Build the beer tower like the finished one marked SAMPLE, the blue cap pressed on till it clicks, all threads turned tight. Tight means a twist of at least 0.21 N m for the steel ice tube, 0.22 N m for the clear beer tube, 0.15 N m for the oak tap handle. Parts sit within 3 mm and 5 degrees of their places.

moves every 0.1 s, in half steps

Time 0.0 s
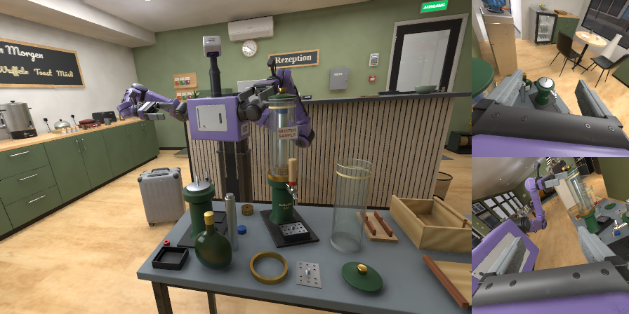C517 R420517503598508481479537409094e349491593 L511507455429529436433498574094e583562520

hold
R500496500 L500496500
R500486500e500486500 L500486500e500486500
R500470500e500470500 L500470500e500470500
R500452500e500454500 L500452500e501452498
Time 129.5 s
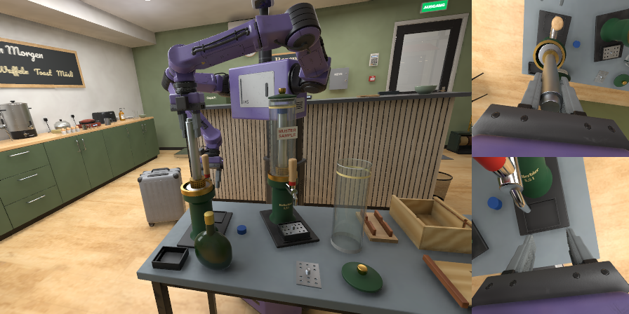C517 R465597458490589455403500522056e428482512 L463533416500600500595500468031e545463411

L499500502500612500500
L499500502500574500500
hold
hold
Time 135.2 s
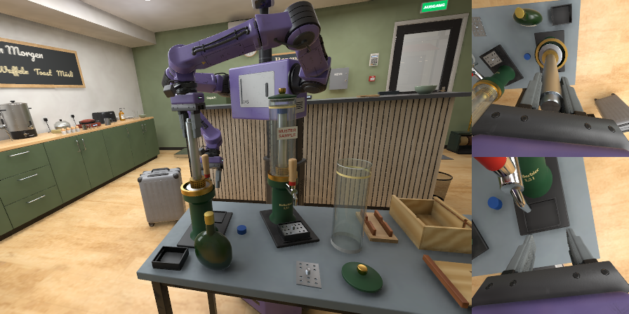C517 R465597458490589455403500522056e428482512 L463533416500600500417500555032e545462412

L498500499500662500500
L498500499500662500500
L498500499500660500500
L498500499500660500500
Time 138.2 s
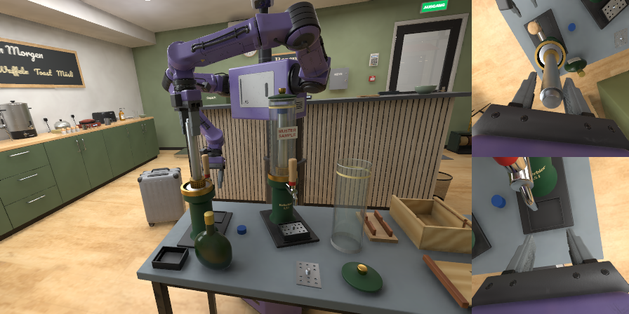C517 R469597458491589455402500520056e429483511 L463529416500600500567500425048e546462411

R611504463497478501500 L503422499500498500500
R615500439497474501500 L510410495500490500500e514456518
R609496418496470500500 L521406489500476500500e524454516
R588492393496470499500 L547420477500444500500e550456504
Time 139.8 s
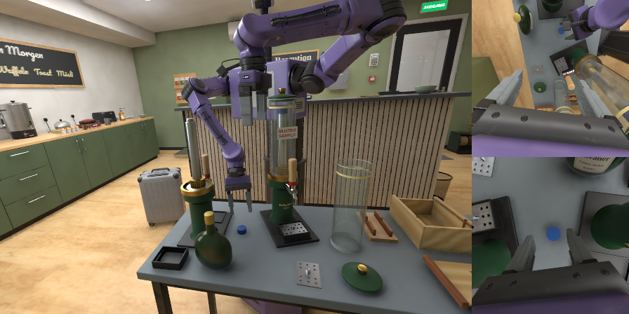C517 R498606420506589455401500487056e455497488 L515523399500600500538500593093e596460406

L627548480499370497500
L629550483500370496500
L632550484501370496500
L634552485501370496500
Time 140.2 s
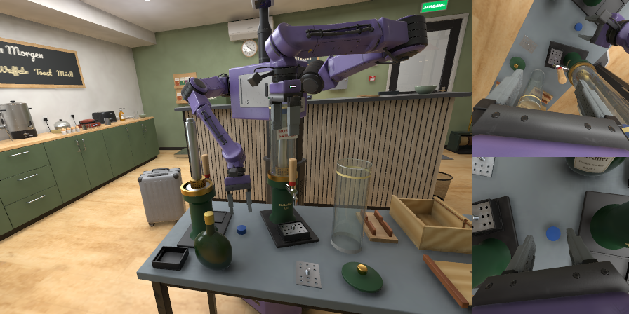C517 R498606420506589455401500487056e455497488 L535530396501600501470500595093e614474410

L634554487501370498500
L634556491501370496500e589684575
L635556494503370497500e577672596
L637556495503370497500e567638611
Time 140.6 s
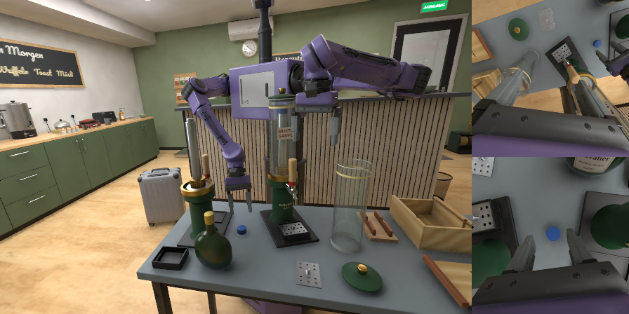C517 R498607420506589455401500487056e455497488 L555539394500600502416499555093e630502420

L639554495501372496500e558612623
L631550499500380496500
L620546505500394496500
R500500500 L599538510497412497500
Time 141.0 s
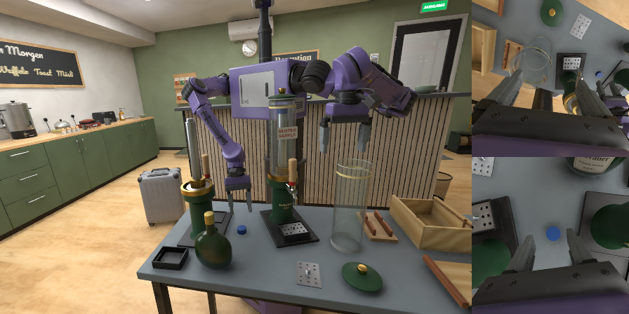C517 R498606420506589455401500487056e455497488 L574546394498600503400499495093e638518438

L581530512495430496500
L552520509495454496500
L530510505
hold
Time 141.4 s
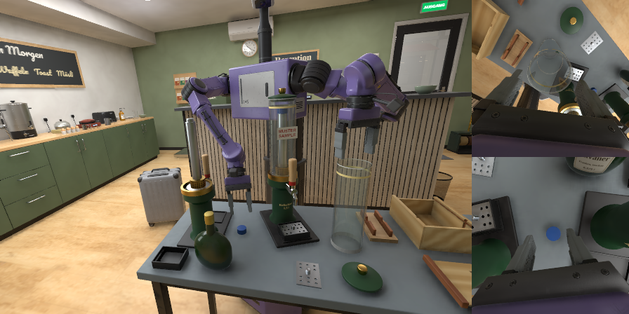C517 R498606420506589455401500487056e456497488 L582549396499600500404499471093e640523450

hold
hold
hold
R500514496e496518505
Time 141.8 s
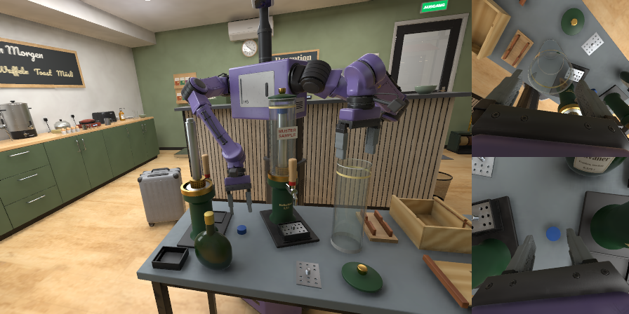C517 R498606420506589455401500487056e456497488 L583550396500600500405500470093e640523450

R499528491e498540506
R499548487e504560506
R498558484e507570509
R499564487e511576511
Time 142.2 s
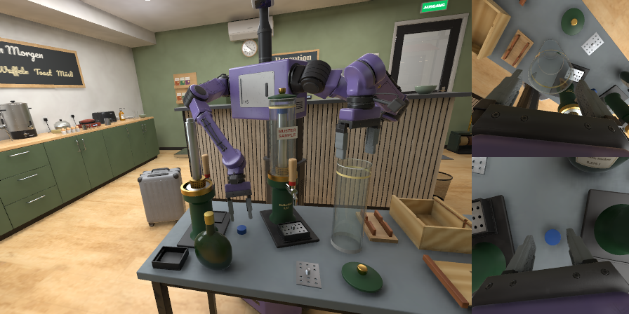C517 R498613418506589455401500487056e456504488 L583550396500600500405500470093e640523450

R500562489
R500552494
R500540496
R498526499
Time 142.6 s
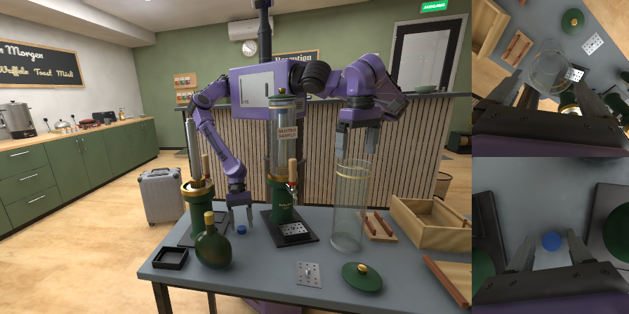C517 R498621417506589455401500487056e458513490 L583550396500600500405500470093e640523450

R498516499
hold
hold
hold
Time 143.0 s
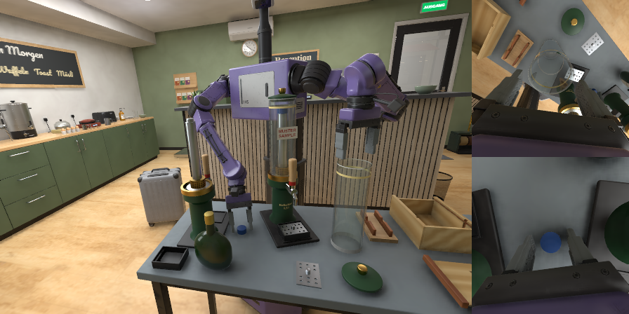C517 R497623417506589455401500487056e459515490 L583550396500600500405500470093e640523450

R500500500500498500460
R500500500500498500460
R500500500500500500461
hold
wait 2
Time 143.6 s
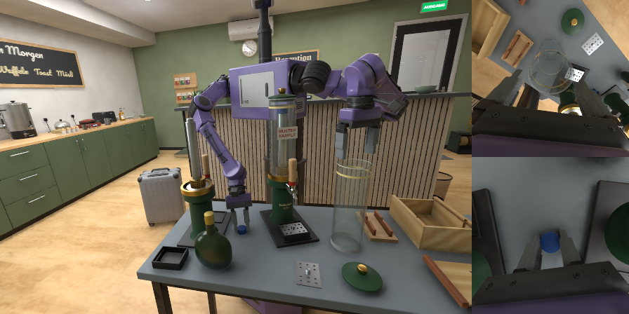C517 R497623417506589455401500487033e459515490 L583550396500600500405500470093e640523450

R499476502
R501452503
R502416505498502499500
R508392514498504499500
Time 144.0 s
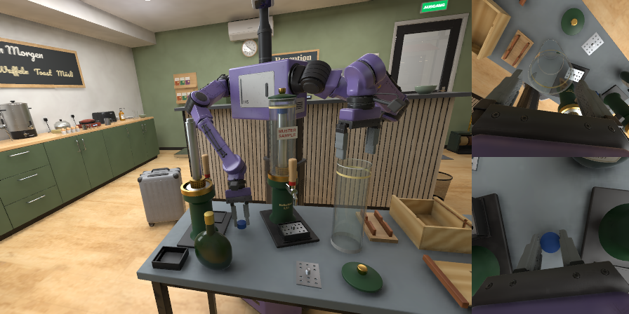C517 R498615417506589455401500487033e457510490 L583550396500600500405500470093e640523450

R505372519498508499500
R500362523500510500500
R491358524500512500500
R482356525500514500500
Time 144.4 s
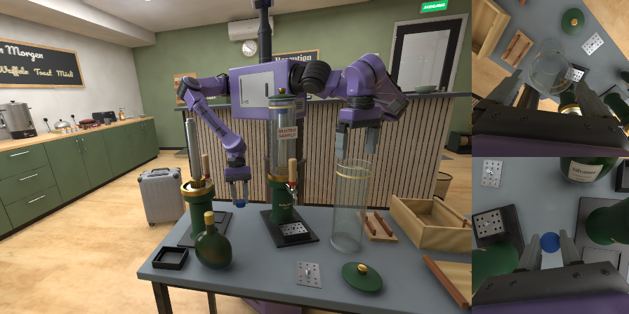C517 R497594421504589454400500492033e450495491 L583550396500600500405500470093e640523450

R474356524500514500500e461384534
R468354522500514500500
R463356518502514501500
R461356517502514501500
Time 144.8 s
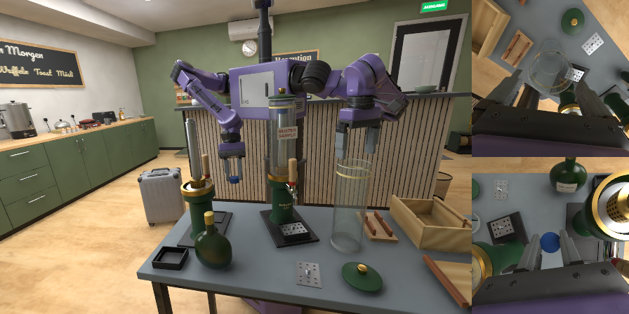C517 R493572424500588453400500500033e444478497 L583550396500600500405500470093e640523450

R458356514503514499500
R454356513503512499500
R453358512503512499500
R451358509502510501500
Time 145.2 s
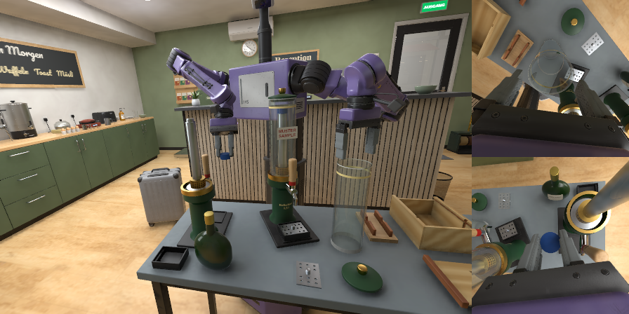C517 R486550426497589454400500507033e439464506 L583550396500600500405500470093e640523450

R450358509500510500500
R449358504500510500500
R446360501500512500500
R442362495502512501500
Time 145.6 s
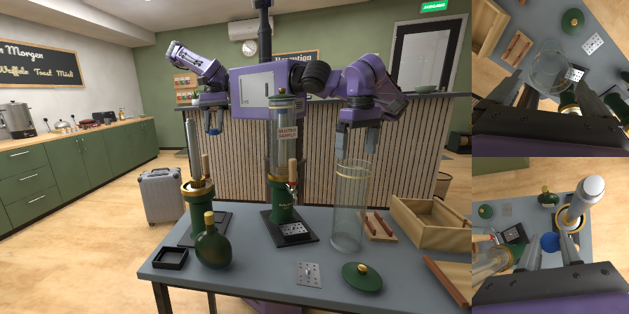C517 R479531427495589454401500512033e436455517 L583550396500600500405500470093e640523450

R439370487502512501500
R438382478501510498500
R440408473501508498500
R443438470500508500500
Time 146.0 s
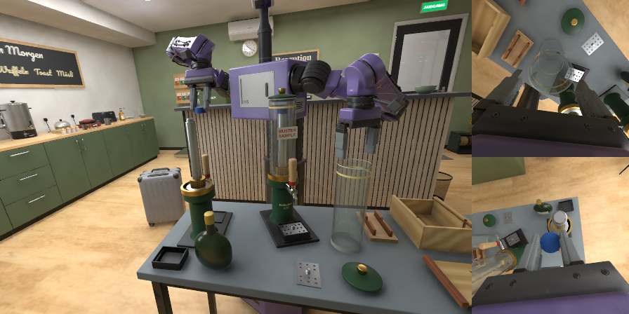C517 R470513424493589455402500517033e436450523 L583550396500600500405500470093e640523450

R459478478e505496498
R475510486e502502494
R491520495e500502496
Re499504497
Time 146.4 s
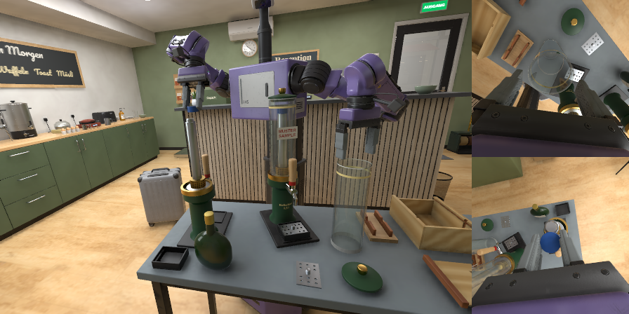C517 R465511421491589456402500520033e436450522 L583550396500600500405500470093e640523450

R500508500
hold
hold
hold
R496504483
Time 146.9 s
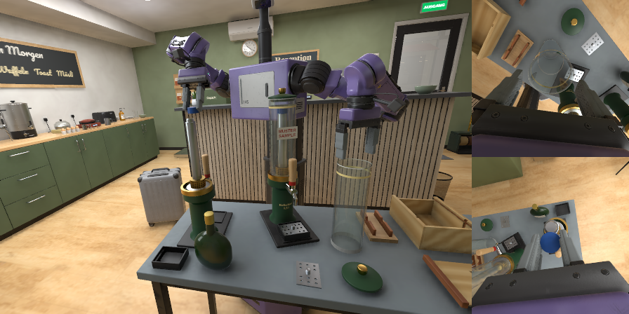C517 R465512421491589455402500520033e436450522 L583550396500600500405500470093e640523450

R491508469
R487512461
R486512465
R490510475
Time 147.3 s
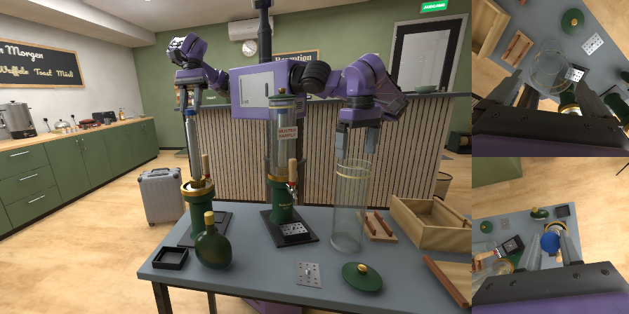C517 R463513417491589456402500520033e437452518 L583550396500600500405500470093e640523450

R494508487
R498508495
R498508499
R500514500
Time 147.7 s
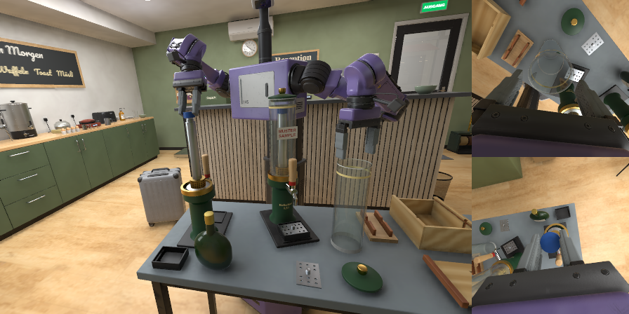C517 R462515415491589455402500520033e437453517 L583550396500600500405500470093e640523450

R500520500
R500518500
hold
hold
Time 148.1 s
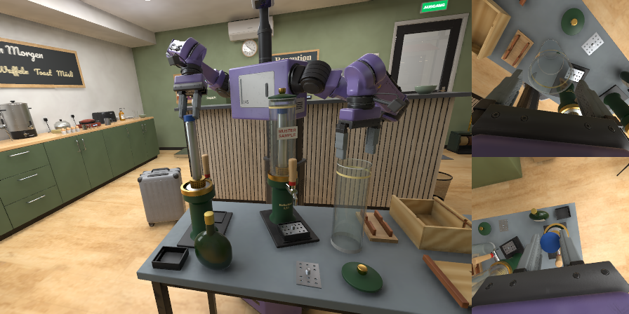C517 R462517415491589455402500520033e437454516 L583550396500600500405500470093e640523450

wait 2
R500506500
R501510498
R499514497
R499520497
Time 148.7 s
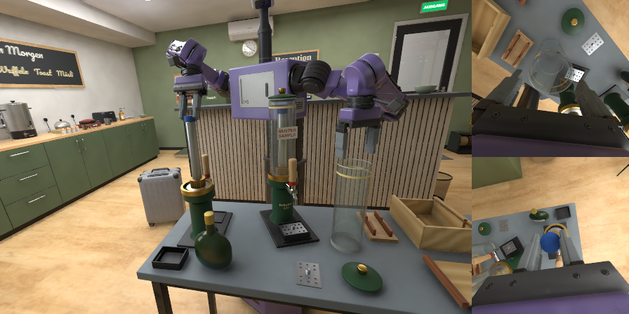C517 R462518415491589455402500520033e437454516 L583550396500600500405500470093e640523450

R500524496
R500526496
hold
hold
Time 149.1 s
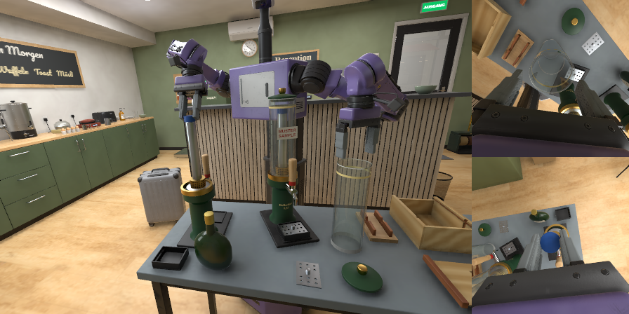C517 R463518415490588454402500520033e437455516 L583549396500600500405500470093e640523450

hold
R499516497
R498504499
R499496502
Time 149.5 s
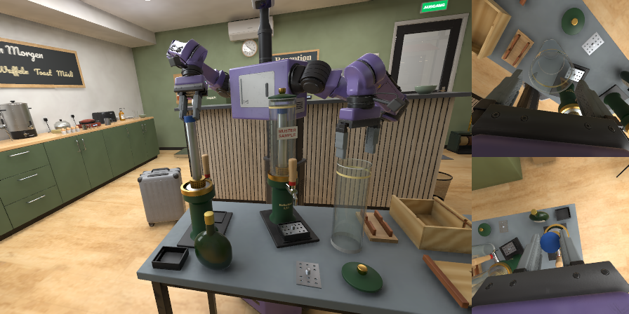C517 R463518415491588454402500520033e437455516 L583550396500600500405500470093e640523450

R499490502
hold
hold
hold
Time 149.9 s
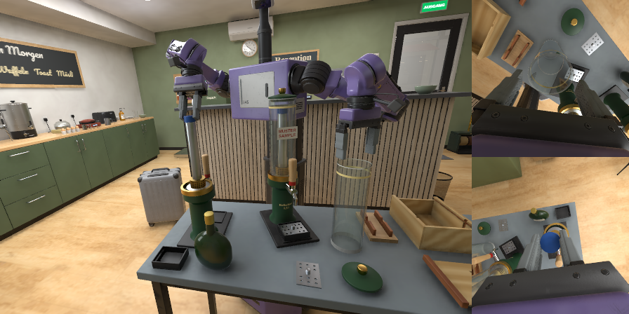C517 R463518415491589456402500520033e437454516 L583550396500600500405500470093e640523450

R499488502498500499517
hold
R500492504
hold
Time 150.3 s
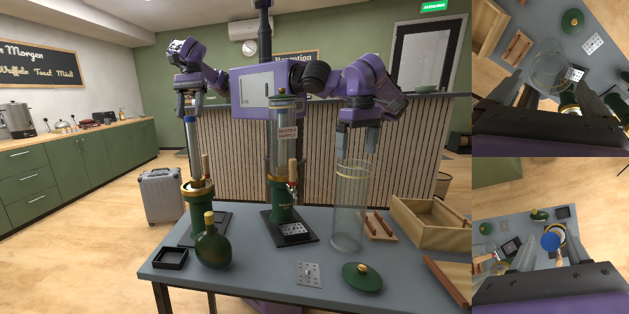C517 R463516415491589455402500520050e437454517 L583550396500600500405500470093e640523450

hold
hold
hold
hold
R500476500
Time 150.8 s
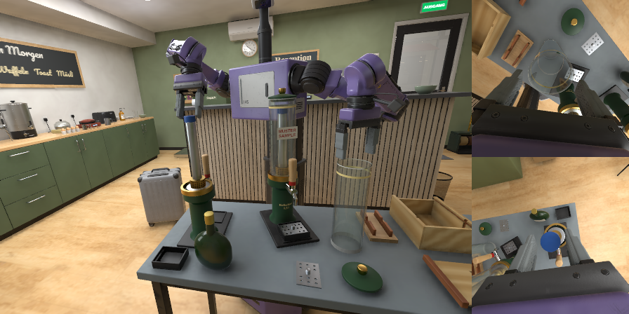C517 R462517415491589455402500520050e437454517 L583550396500600500405500470093e640523450

R495454502
R469436509500506500500
R436436521502512501486
R399454534502520501500
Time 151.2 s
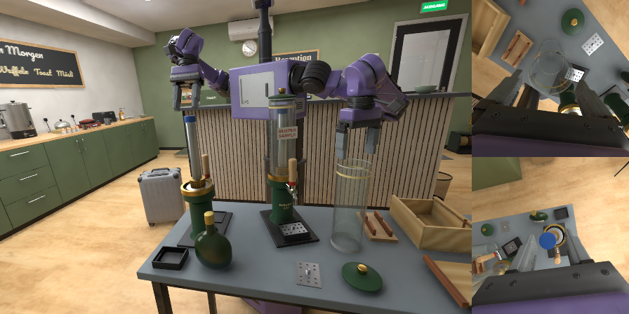C517 R459509416490589455402500522049e437452520 L583550396500600500405500470093e640523450

R374476544503524499500
R357494550503528499500
R350504552503530499500
R350508552503530499500
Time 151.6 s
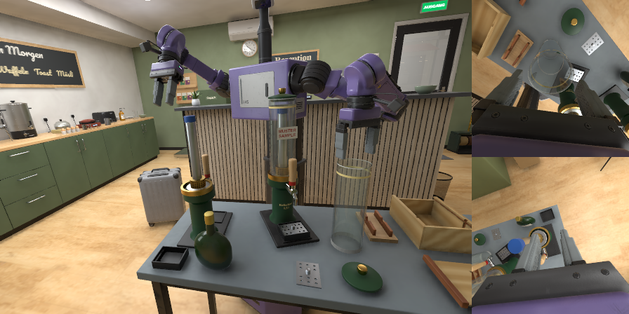C517 R439506423485590458406501535036e432452528 L583550396500600500405500470093e640523450

R352510550502530501500e475508548
R351510552502530501500
R351510552502530501500
R351510552503530499500
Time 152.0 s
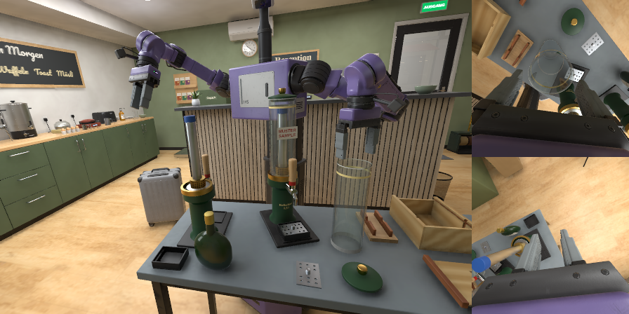C517 R416507431479590462413500549036e428454535 L583550396500600500405500470093e640523450

R354510551503530499500
R362510546502528501500
R377508543502526501500
R396506535502522501500
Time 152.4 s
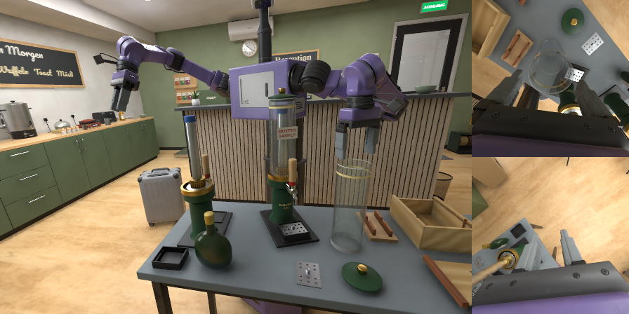C517 R397509437475591466421501561036e425457539 L583550396500600500405500470093e640523450

R418504529500518500500
R447502520
R472502511
hold
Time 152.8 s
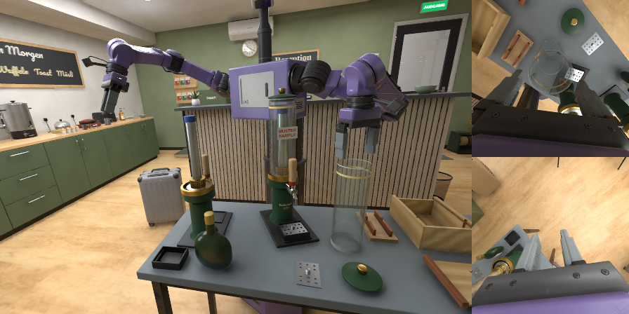C517 R384510442472591469426501568036e424458539 L583550396500600500405500470093e640523450

R497500501
hold
hold
L500508500
L500514500500498500500
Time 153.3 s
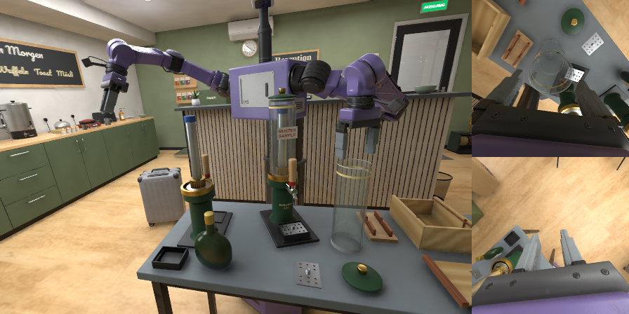C517 R384510442471591469427501568036e424458539 L583550396500600500405500470093e640523450

L500520500
L500522500
L500522500
L501522498
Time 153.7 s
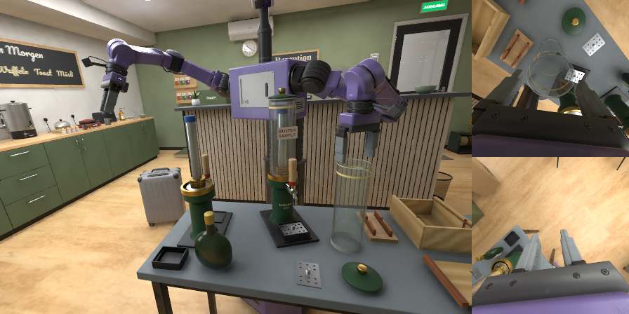C517 R384510442471591469427501568036e424458539 L583553396500600500405500469093e640525451

L500530500
L500540500
L500556500
L500566500e496516522
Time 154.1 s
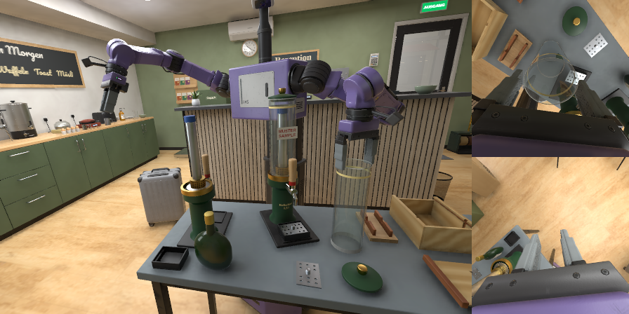C517 R384510442471591469427501568036e424458539 L583559396500600500405500469093e639527453

L500570500e498514523
L500564500
L500552500
L500532500
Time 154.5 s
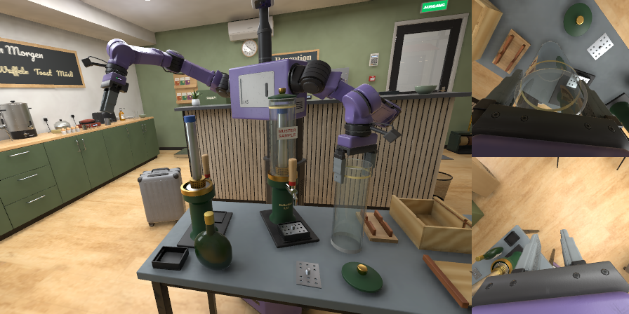C517 R384510442472591469427501568036e424458539 L583569396500600500405500469094e638529456

hold
hold
hold
hold
L500500500500500500494
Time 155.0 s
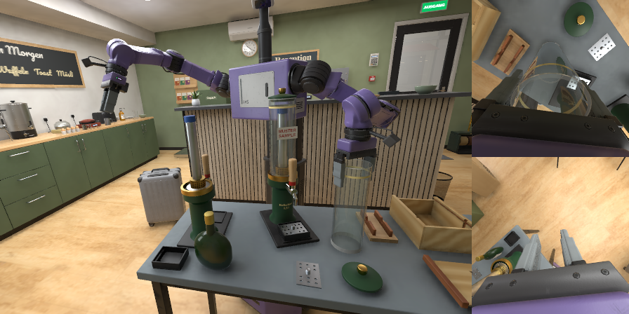C517 R384510442471591469427501568036e424458539 L583571396500600500405500469093e638530457

hold
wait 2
L502500501500500500494
hold
hold
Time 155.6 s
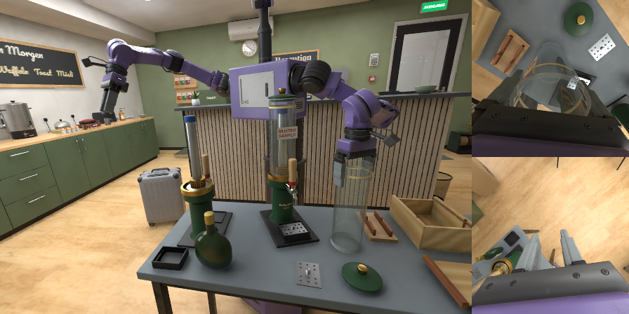C517 R384510442471591469427501568036e424458539 L583571396500600500405500469091e638530457

hold
L500476500
L498450499
L483416494500496500500
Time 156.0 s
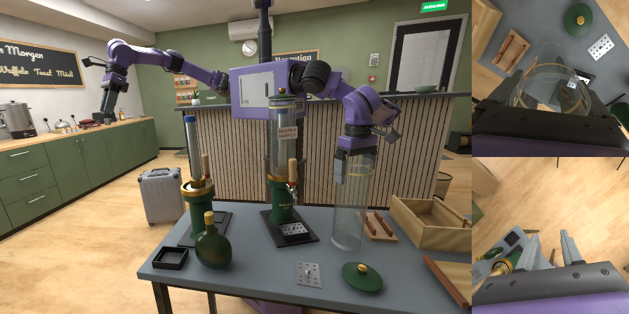C517 R384510442471591469427500568036e424458539 L583567395500600500405500469091e639529456

L464390488500492500500
L440378483500484500500
L424374481498480499500
L412376483496476499500
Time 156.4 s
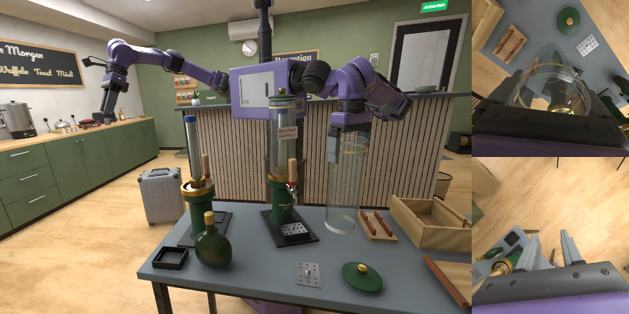C517 R384510442471591469427500568036e424458539 L574549393500600501408500462091e638522443

L408376488493474497500e467414380
L403378495491474496500e461394384
L401378501491474496500e457370394
L399380502491472496500
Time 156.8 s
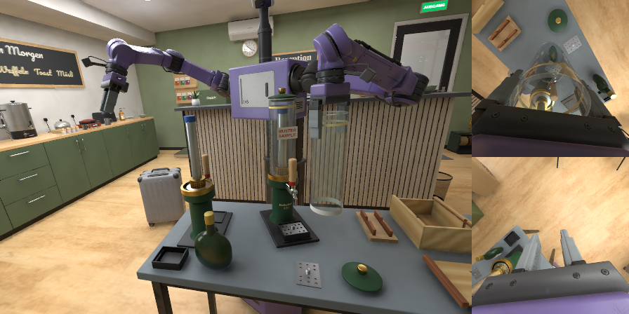C517 R384509442471591469427500568036e424458539 L559530392502600497414500449091e632507424

L398382504491472496500
L397384506491472495500
L398384508493472495500
L395384511494472498500
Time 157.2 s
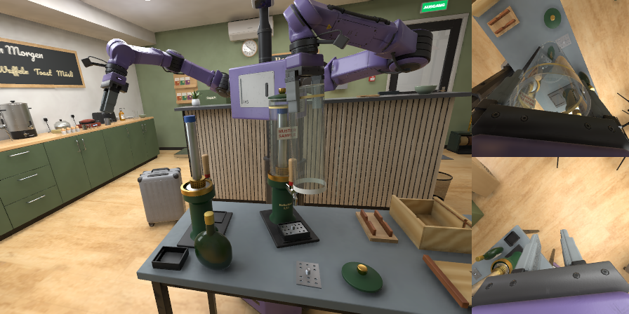C517 R384510442471591469427500568036e424458539 L544513392506600494422501437091e622482413

L392386519494472498500e400370475
L390388524496472500500e393388483
L388392530497472501500e391396493
L386392534501472503500e392404503
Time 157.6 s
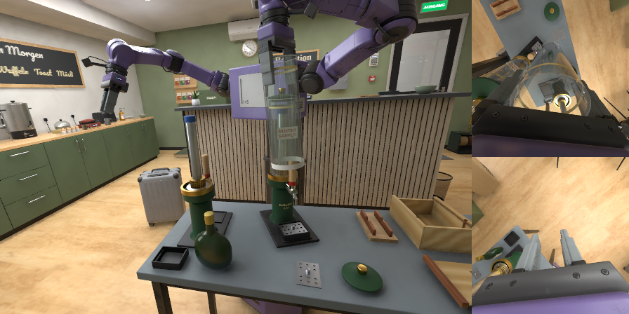C517 R384510442471591469427500568036e424458539 L527496396508600494433501426091e606462410

L388394536501472503500e390410513
L389394539500470504500
L389394539500470504500
L389396539500470504500
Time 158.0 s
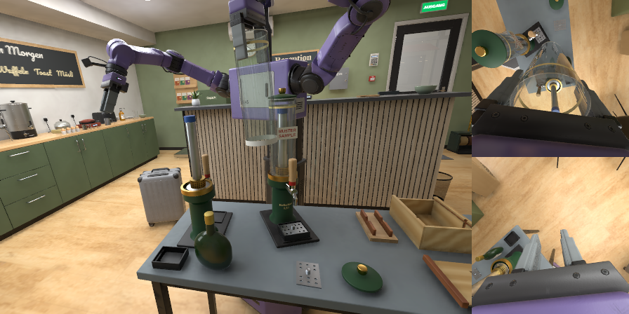C517 R384510442471591469427500568036e424459539 L510480401507600496445501416091e589449412

L387396538500470504500
L384400539500470504500
L382402538500470504500
L378410539500470506500
